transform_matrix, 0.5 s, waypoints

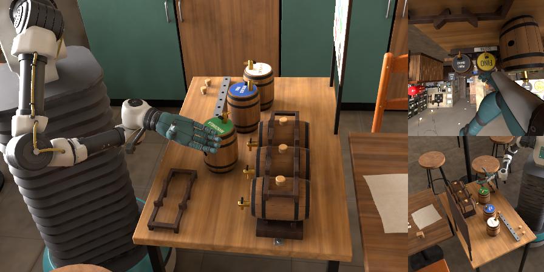R 280 -506 213, 19 -91 37, 70 -14 -70, 96, tips 15 -22 118, 21 115 119, 4 116 120, -12 116 116, -28 113 96. Base. Camera -51 -1364 918, 30 74 -60, 89 -44 -10
matrix: -0.689 0.699 0.193 0.280 -0.395 -0.138 -0.908 -0.506 -0.608 -0.702 0.371 0.213; gripper: 0.096; thumb: 0.015 -0.022 0.118; index: 0.021 0.115 0.119; middle: 0.004 0.116 0.120; ring: -0.012 0.116 0.116; little: -0.028 0.113 0.096
base: 0.000 0.000 0.000

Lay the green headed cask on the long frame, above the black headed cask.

matrix: -0.700 0.471 0.536 0.280 -0.709 -0.375 -0.597 -0.497 -0.080 -0.798 0.597 0.200; thumb: 0.015 -0.023 0.117; index: 0.021 0.116 0.119; little: -0.029 0.113 0.096
